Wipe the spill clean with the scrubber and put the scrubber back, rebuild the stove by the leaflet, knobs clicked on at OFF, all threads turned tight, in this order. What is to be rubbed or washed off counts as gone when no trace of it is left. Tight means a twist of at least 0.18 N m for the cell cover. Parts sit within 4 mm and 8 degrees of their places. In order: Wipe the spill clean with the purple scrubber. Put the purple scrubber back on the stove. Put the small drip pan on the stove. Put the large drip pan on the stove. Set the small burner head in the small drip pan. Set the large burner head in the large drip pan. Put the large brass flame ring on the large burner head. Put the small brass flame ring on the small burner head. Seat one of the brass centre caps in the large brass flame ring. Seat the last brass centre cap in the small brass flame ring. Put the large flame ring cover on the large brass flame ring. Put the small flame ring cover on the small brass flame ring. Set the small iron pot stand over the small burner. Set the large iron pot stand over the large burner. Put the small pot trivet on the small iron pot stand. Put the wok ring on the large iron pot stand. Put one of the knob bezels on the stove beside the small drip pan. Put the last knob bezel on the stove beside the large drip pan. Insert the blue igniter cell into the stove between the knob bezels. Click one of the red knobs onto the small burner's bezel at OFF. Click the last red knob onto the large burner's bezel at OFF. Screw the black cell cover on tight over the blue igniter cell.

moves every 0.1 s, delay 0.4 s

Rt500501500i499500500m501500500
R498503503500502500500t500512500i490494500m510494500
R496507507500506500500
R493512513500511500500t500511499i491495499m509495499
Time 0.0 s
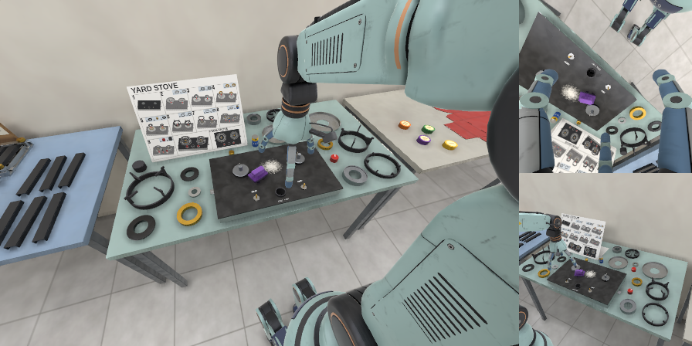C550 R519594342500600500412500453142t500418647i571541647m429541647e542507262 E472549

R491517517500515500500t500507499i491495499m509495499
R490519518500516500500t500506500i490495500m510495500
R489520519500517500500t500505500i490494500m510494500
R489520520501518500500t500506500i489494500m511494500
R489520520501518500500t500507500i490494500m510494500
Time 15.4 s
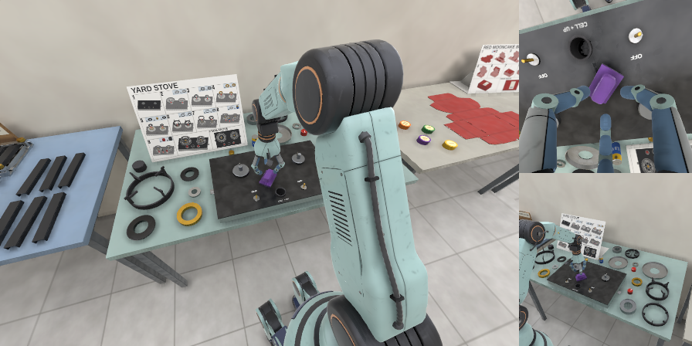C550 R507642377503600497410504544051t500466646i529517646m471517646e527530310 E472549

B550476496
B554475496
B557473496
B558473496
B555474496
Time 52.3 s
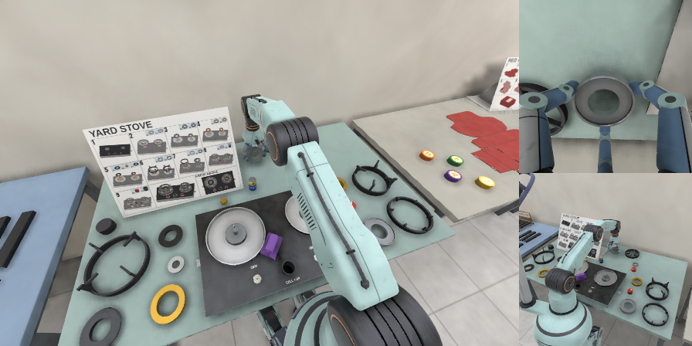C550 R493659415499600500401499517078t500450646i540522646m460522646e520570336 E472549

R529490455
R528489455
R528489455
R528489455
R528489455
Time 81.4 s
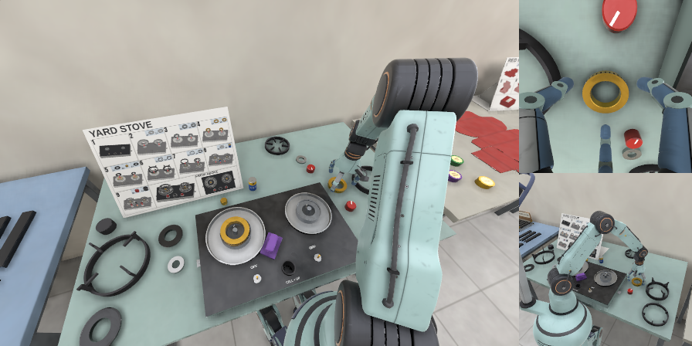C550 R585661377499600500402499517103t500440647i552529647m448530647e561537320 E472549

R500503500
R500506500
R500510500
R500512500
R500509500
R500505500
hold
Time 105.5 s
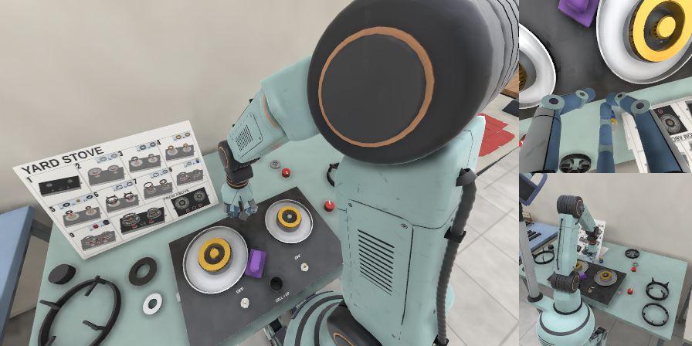C550 R482640330489599493405491529014t500474647i508505647m492505647e526515286 E472549

R492503545494512511500
R490504544494512510500
R487506543494511511500
R485507541494511511500
R483507539494512511500
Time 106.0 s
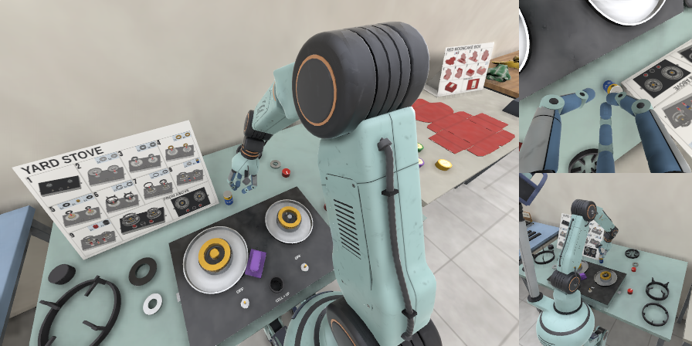C550 R479640355467593485416479550015t500474647i509505647m492505647e526525304 E472549

R482507537494512511500
R480508536494512511500
R479509535494512511500
R477509533493512511500
R476509530493511511500
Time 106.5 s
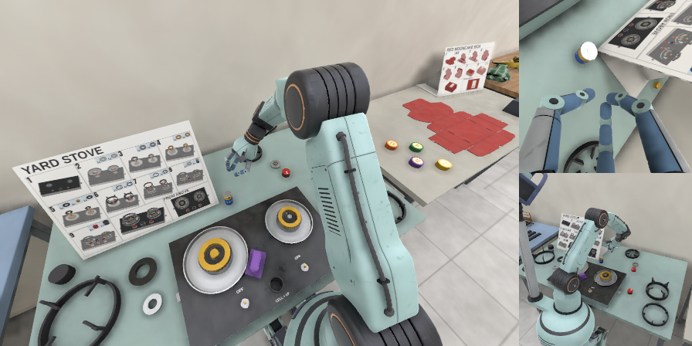C550 R471643378446583483434472570015t500474647i509505647m492505647e525541321 E472549

R474510528494512511500
R472511526494512511500
R469512524494512511500
R467513522494512511500
R464513519493512511500
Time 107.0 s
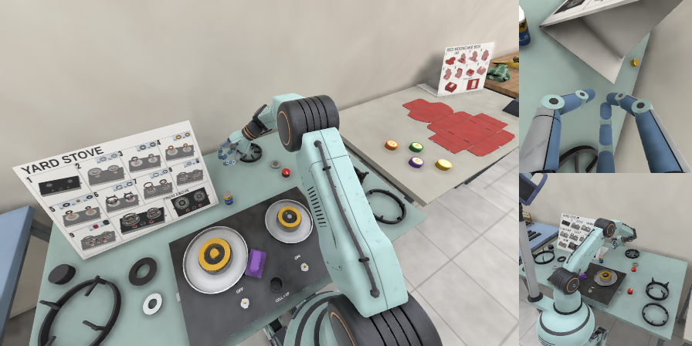C550 R459647397428568486456472585015t500474647i509505647m492505647e524561334 E472549

R459514514494511510500
R455515510495509508500
R453514503497506505500
R455513497
R461509493500502501500
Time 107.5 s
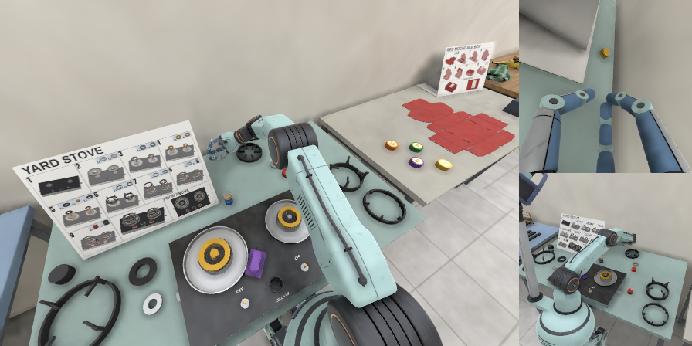C550 R442653410414551495481477596015t500474647i509505647m492505647e520581339 E472549

R467506490
R477503491
R485503493
hold
R498500499
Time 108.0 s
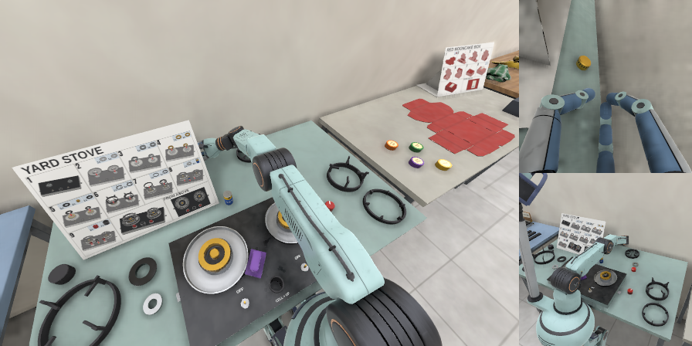C550 R419659411410544501492481598015t500474647i509505647m492505647e510600337 E472549

hold
R500500500
hold
hold
R496500498
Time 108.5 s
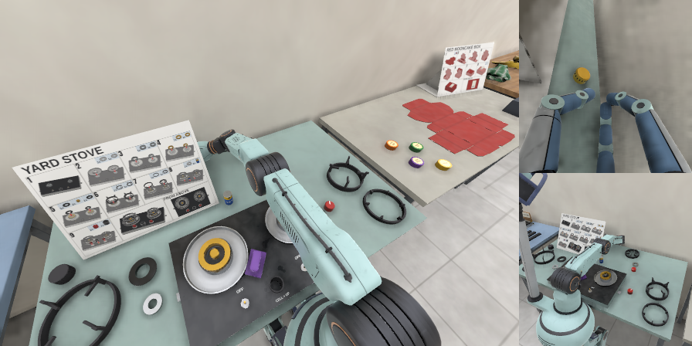C550 R411660408410543501492481598015t500474647i509505647m492505647e506602336 E472549

R490500495
R485500493
R482499491
R481499490
R480499490
R480501490
R482501491
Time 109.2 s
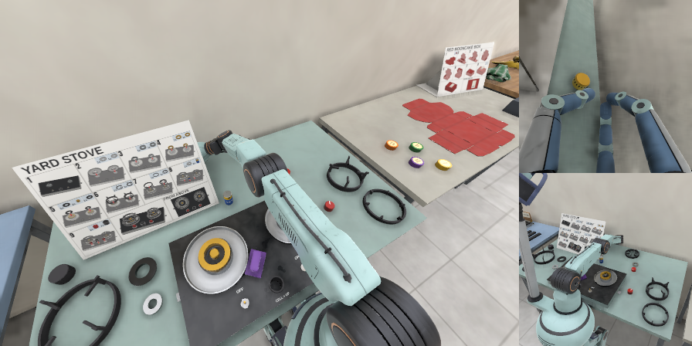C550 R408660406410543501492481598015t500474647i509505647m492505647e504602334 E472549

R485502492
R489503494
R493504496
R496503498
hold
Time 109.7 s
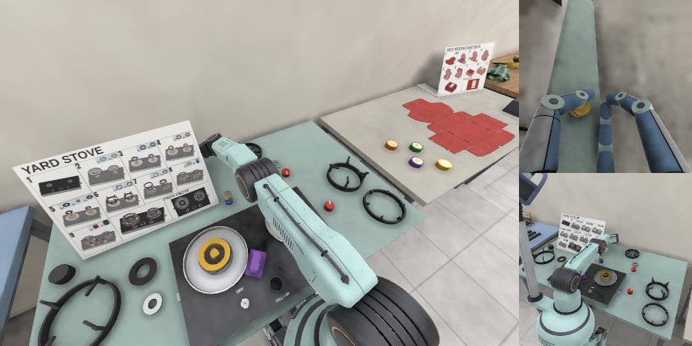C550 R397660401410544501492481598015t500474647i509505647m492505647e499604331 E472549

R500501500
hold
hold
hold
R500502500
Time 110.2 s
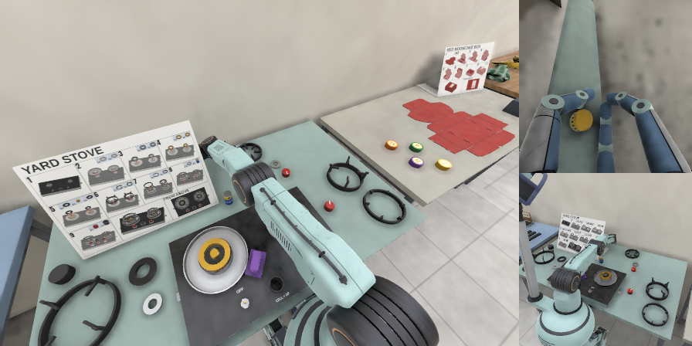C550 R394662399410543501492481598015t500474647i509505647m492505647e497606330 E472549

R501504500
R501505500
R501505500
R500506500
R500506500
R500506500
R500505500
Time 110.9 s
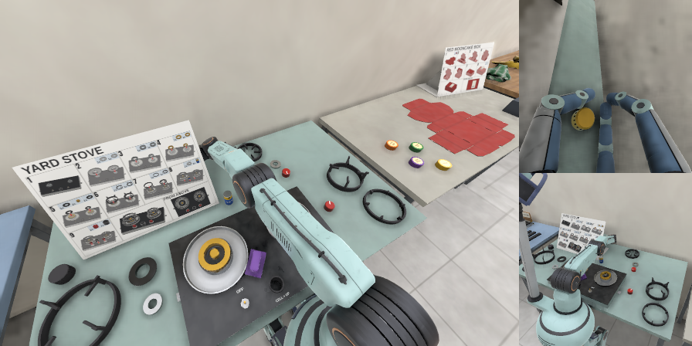C550 R394663399410543501492481598015t500474647i509505647m492505647e497608330 E472549

R500504500m498499500
R500499500m494499501
Rm491499502
Rm489499503
Rm489500503
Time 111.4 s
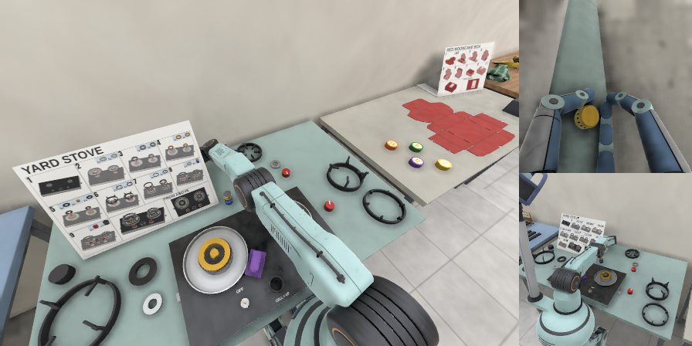C550 R394666399410543501492481598014t500474647i509505647m494505646e497612330 E472549

hold
R500502500m491500503
R501502500m492500503
R503502501m494501503
R505502503500500500500m496501502
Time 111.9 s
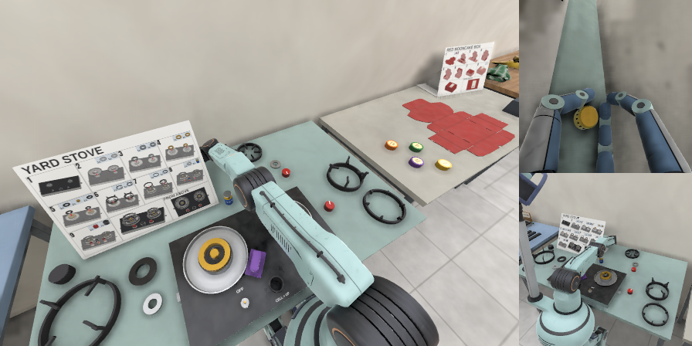C550 R394665399410543501492481598015t500474647i509505647m491505647e497611330 E472549

R507502504501499499500m498501501
R512502505502499499500m500501500
R518502508503498498500m501500499
R522502510503498497500m501499498
R523501511502499496500m501499498
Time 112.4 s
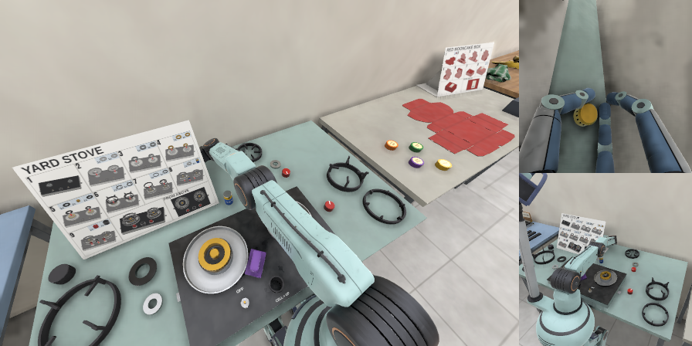C550 R395665400410543501492480598016t500474647i509505647m490505648e498610330 E472549

R523500511501500495500m499498499
R524500510500500494500m497499500
R523500509499501493500m496499501
R523501510499503493500t500500499m495500502
R523501509500504492500t500501499m494500504
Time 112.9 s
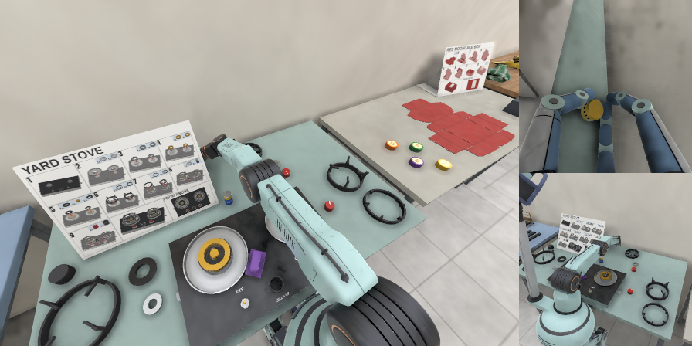C550 R406666404412548501488476596014t500474647i509505647m493505645e502606333 E472549

R523501508500504492500m494501505
R523500507499505493500m494502505
R522501506499506493500t500500501m495502503
R521501505499506493500m494501502
R520501504498507494500t500499501m494500499
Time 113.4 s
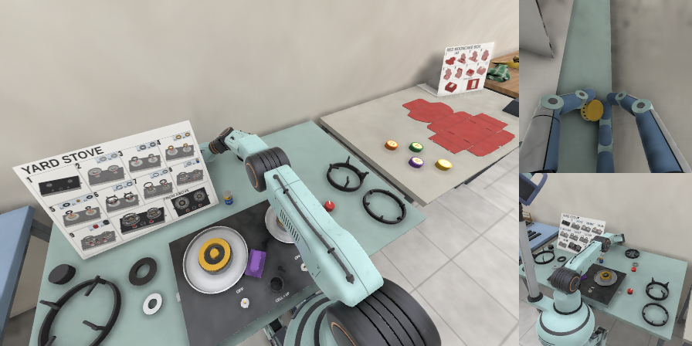C550 R419666410420559505490478597015t500474646i509505647m491505647e506597336 E472549

R521501503498507495500m493499498
R521501502498507495500m492500498
R522501501498508496500t500498500m495499498
R523501500499509498500t500498499m497499499
R523501497499508499500m500499502
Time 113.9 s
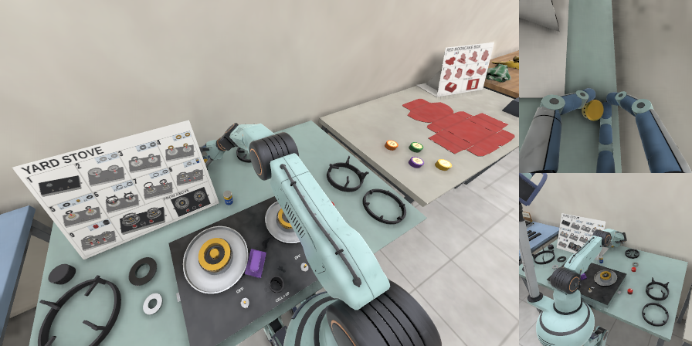C550 R431666413428568512499481598015t500474647i509505647m491506647e509585336 E472549

R523501495499508499500
R524501493499507499500t500501501m506500502
R523501490499505500500t500503502m508500502
R520501489500504500500t500504502m509500501
R516501490t500503502m505499501
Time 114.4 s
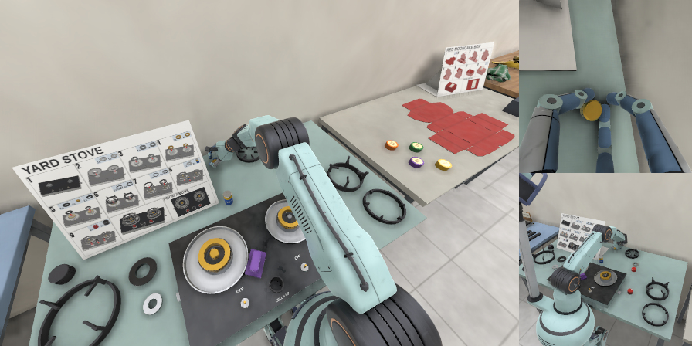C550 R443666413433572521513483598017t500473646i509505647m490504645e513573334 E472549

R512501492500501499500t500500501m500499500
R508501494t500496499m496499498
R504500496500500500500t500492498m493499498
R498499500t500489497m487500499
R495495502t500490498m493500499
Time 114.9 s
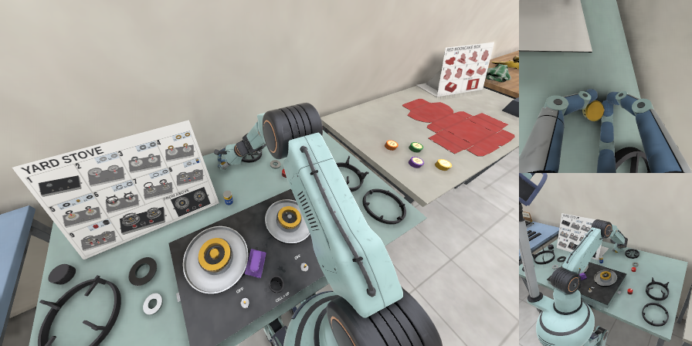C550 R454666408435572526521484596011t500478648i510505647m496506649e517563332 E472549

R496488501t500499501m499500500
R499482500t500505502m504500501
R501477499
R502479499t500504501m503500500
R501489500t500502500
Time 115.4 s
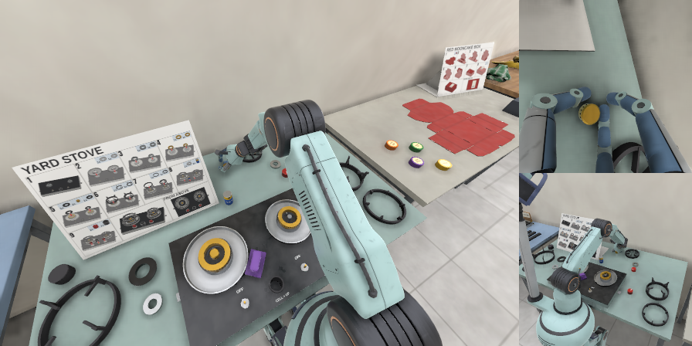C550 R455665407436572526521484596023t500467645i509505647m486505646e518561331 E472549

R500498500
Rm501500500
R500500500
hold
hold
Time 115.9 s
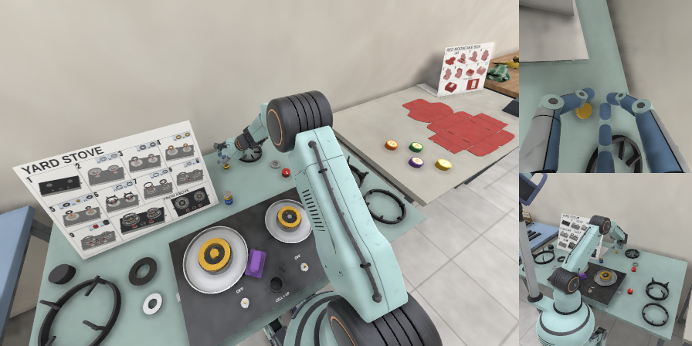C550 R455656407436572526521484596016t500473647i509505647m491505647e519554329 E472549

R500500499497501497500t500504500i509505500m491505500
R501500498495502494500t500496500i517510500m482511500
R501499498493504492500m483510500
R501499498492505490500i511507500
R501500497491506489500
R501500497491506488500
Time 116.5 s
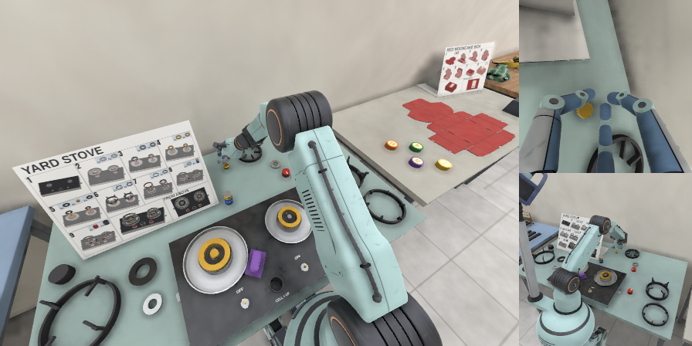C550 R456656407438575525522486597019t500475647i513507647m488507647e519554328 E472549

R501500497492506488500
R502501498492506488500
R502501497492507488500
R502501497492507487500
R501501498493507487500
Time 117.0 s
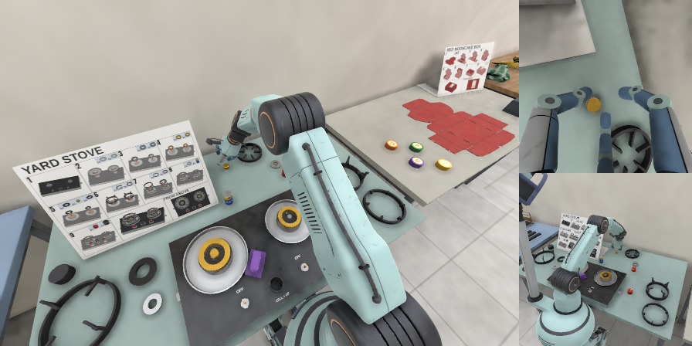C550 R457656405456588518529495596045t500469647i526515647m474515647e515555327 E472549

R501503498493507487500
R500503498494507488500
R500503499495506489500
R500502499495506490500
R500503499496505491500
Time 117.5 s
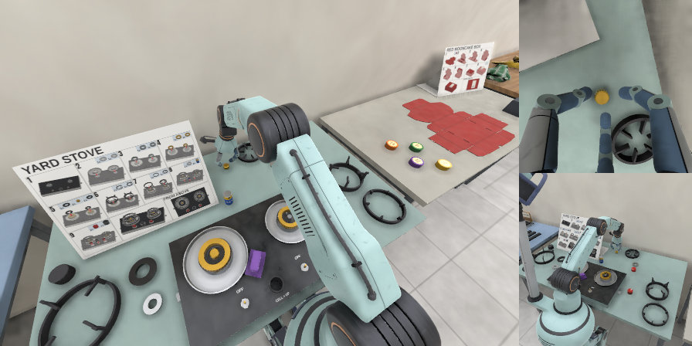C550 R458657403480598508541501591046t500469647i527516647m473516647e510561328 E472549

R499506500
R499508500499501498500
hold
hold
hold
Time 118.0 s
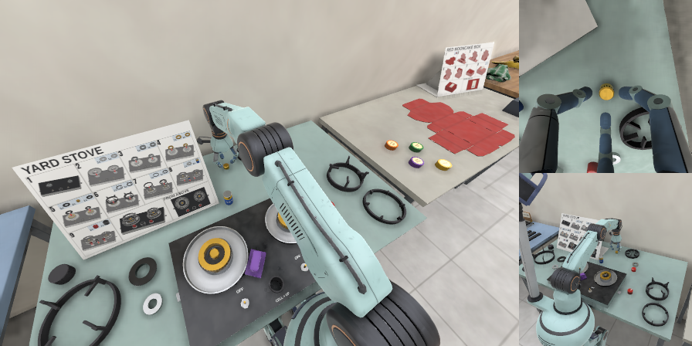C550 R459659402499600501550500587046t500469647i527516647m473516647e503574330 E472549

R500501500
hold
hold
hold
R502503501
R503508502
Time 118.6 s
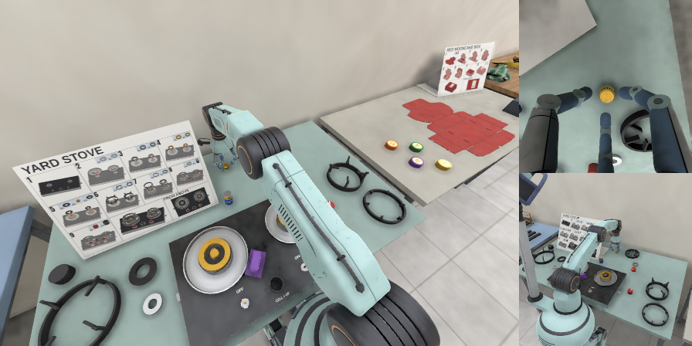C550 R459661402500600500551500586046t500469647i527516647m473516647e503577330 E472549

R502512502
R500514501
R500511500
R500506500
R500502500
hold
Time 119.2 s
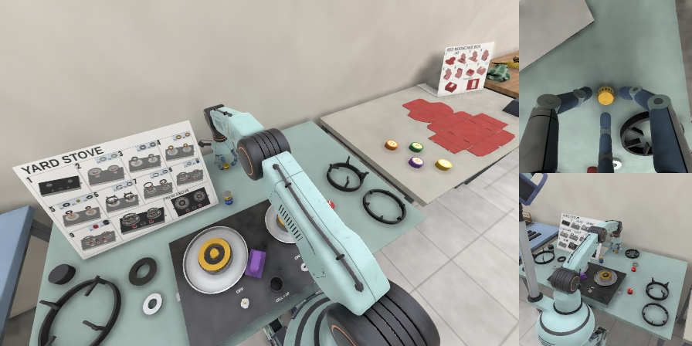C550 R459664403500600500550500586046t500469647i527516647m473516647e503579331 E472549

hold
Rt500512500i489493500m511494500
hold
Rt500512500i489493500m511493500
Rt500505500i496498499m504498499
Rt500504497i494497496m506496496
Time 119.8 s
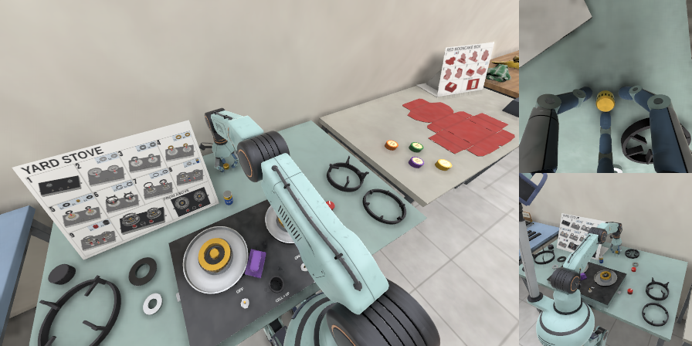C550 R459667403500600500550500586046t500469647i527516647m473516647e503581331 E472549

Rt500509495i488493493m512493493
Rt500510494i486491492m514492492
Rt500508497i489493495m510494495
R501494499
R503483498t500507497
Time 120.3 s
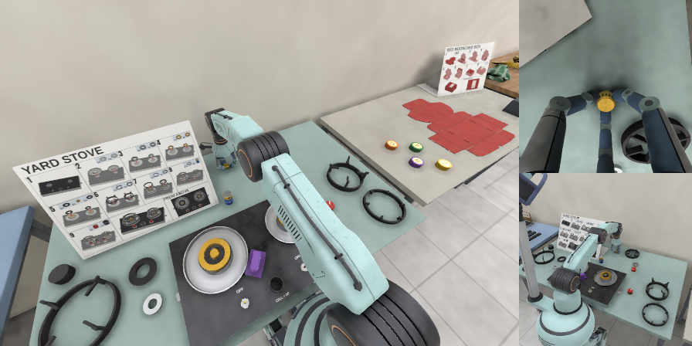C550 R459667403500600500550500586024t500481647i517510647m483510647e503581331 E472549

R512475494m510495495
R526473487
R536476481t500509496i488493494m512494495
R542481478t500510495i487492492m513493493
R543486475t500512494i485491491m515492492
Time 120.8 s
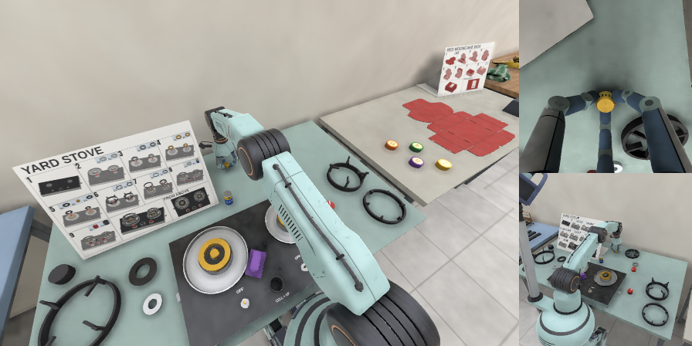C550 R460664403500600500550500586022t500481646i517509646m483509646e503577331 E472549

R542489472
R540489470t500511495i485491492
R539489468
R537489466
R535489465
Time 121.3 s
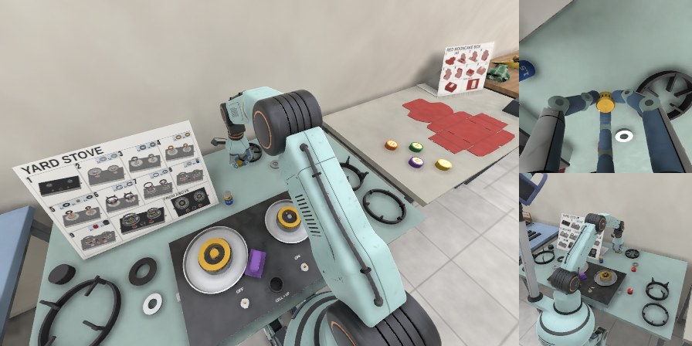C550 R479653393500600501551500586022t500481646i516509646m484509646e514550323 E472549

R532489463
R530489460
R528489459
R526489458
R524489456
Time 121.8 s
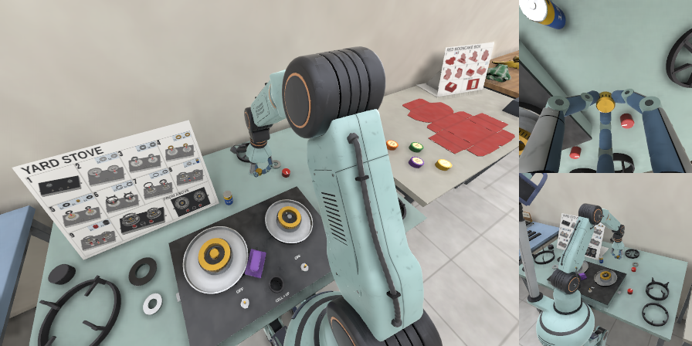C550 R500647375500600501551500586022t500481646i516509646m484510646e525530310 E472549

R522489455
R519491455
R516495455
R513501460
R510508469
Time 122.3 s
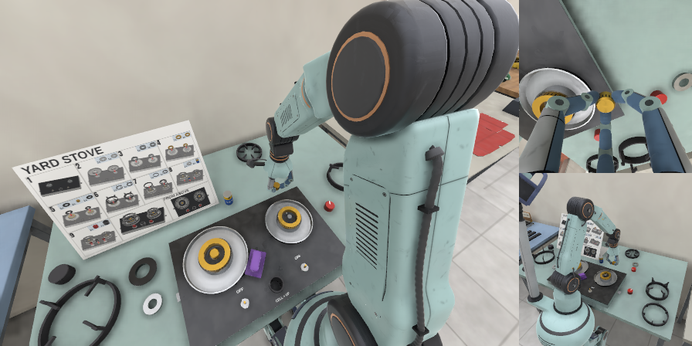C550 R516641352500600501551499586022t500481646i516509646m484510646e533517292 E472549

R507512481
R503513491
R500510498t500509496i488492494m512493494
R500505500t500507497i491494495m510495495
hold
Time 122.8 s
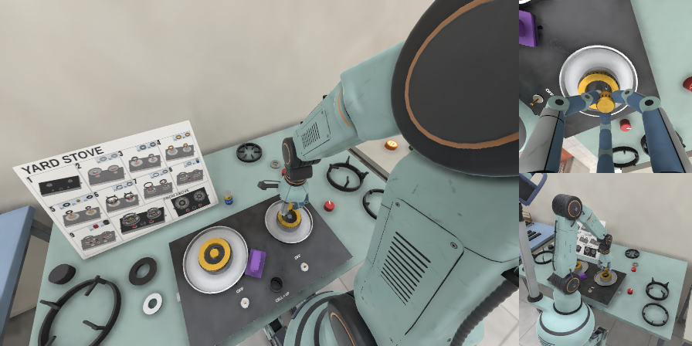C550 R525640330500600501551499586022t500481646i516509646m484510646e538510276 E472549

hold
Ri490494495
hold
hold
R500500500
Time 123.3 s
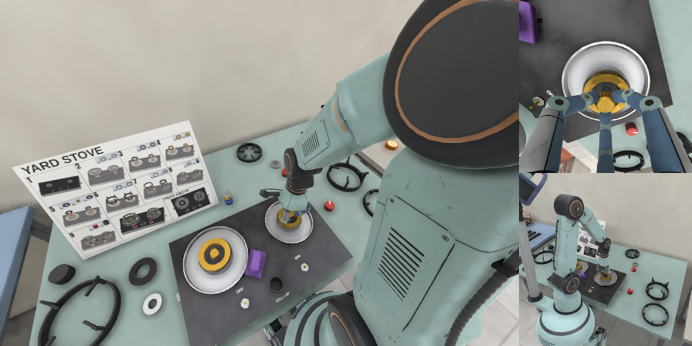C550 R526644328500600500551500586022t500481646i517509646m484510646e538510278 E472549

R500502501501499500500
R501504501
R501505500500500500500
R500505500
R500505500
R500505500
R500504500
